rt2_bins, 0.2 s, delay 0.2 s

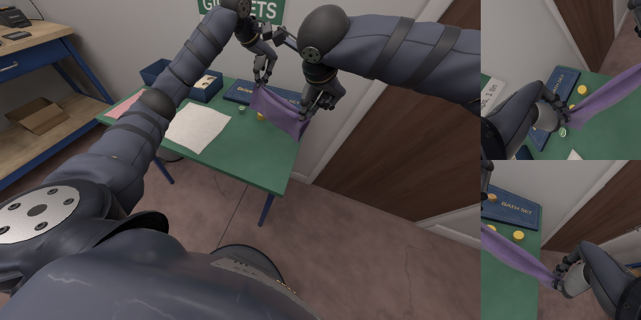R 536 6 203, -6 3 -100, 87 -49 -7, 4, tips 13 22 124, 21 41 122, 6 43 123, -10 43 56, -22 42 51. L 643 182 201, -6 4 -100, -83 55 7, 2, tips 18 -32 125, 24 -49 125, 6 -48 125, -10 -43 56, -22 -42 51. Base. Camera 117 29 496, 53 24 -81, 41 -91 0

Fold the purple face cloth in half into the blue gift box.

0 128 128 128 128 128 128 255 128 128 128 128 128 128 128 128 128 128 128 128 128 128 128 128 128 128 128 128 128 255 128 128 128 128 128 128 128 128 128 128 128 128 128 128 128 128 128 139
